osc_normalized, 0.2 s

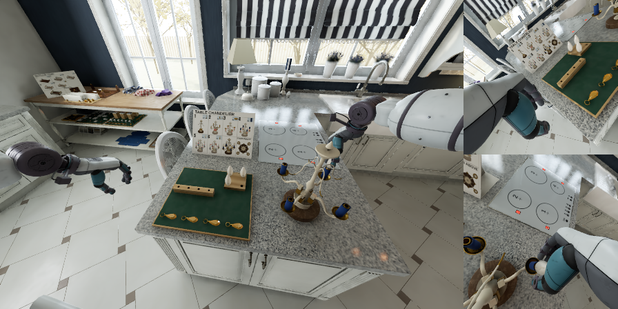R 738 -310 225, -43 3 -90, 90 -9 -43, 43, tips 22 26 153, 30 89 154, 6 89 154. L 427 559 198, 0 0 -100, -97 26 0, 40, tips 22 -28 153, 30 -89 155, 6 -88 155. Base. Head 13 40. Camera 129 19 696, 75 17 -64, 22 -98 0

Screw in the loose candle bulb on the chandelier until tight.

[-0.012, -0.001, 0.001, 0.002, 0.002, 0.573, 0.28, 0.000, 0.000, 0.000, 0.000, 0.000, 0.000, 0.000, 0.000, 0.000, 0.000, 0.000, 0.000, 0.000, 0.000, 0.000, 0.32, 0.000, 0.000, 0.000, 0.000, 0.000, 0.000, 0.000, 0.000, 0.000, 0.000, 0.000, 0.000, 0.000, 0.000]
